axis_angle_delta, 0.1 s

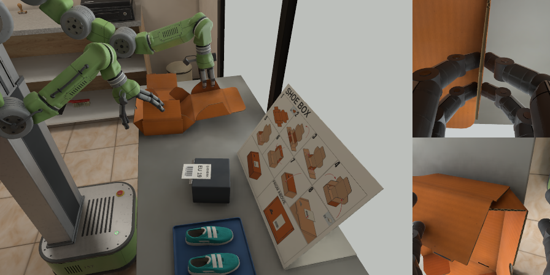R 387 -88 105, 37 1 -93, -93 -2 -37, 126, tips 18 -73 147, 18 73 147, -18 73 146, -18 -74 147. L 665 112 94, 9 0 -100, -2 100 0, 0, tips 18 7 145, 18 -5 146, -18 -7 146, -18 5 146. Base. Camera 483 -938 658, 12 77 -63, 98 -18 -2

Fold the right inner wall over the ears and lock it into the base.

right position: 0.3 0.0 -0.8; rotation: 0.01 -1.00 -0.07 7.1; gripper: 12.6; thumb: 0.0 0.2 0.0; index: 0.0 -0.2 0.0; middle: 0.0 -0.1 0.0; ring: 0.0 0.3 0.0
left position: 0.0 0.0 0.0; rotation: -0.18 -0.24 0.95 0.3; thumb: 0.0 -2.3 -1.5; index: 0.0 3.2 -2.2; middle: 0.0 3.6 -2.5; ring: 0.0 -3.2 -2.2
base: 0.0 0.0 0.0
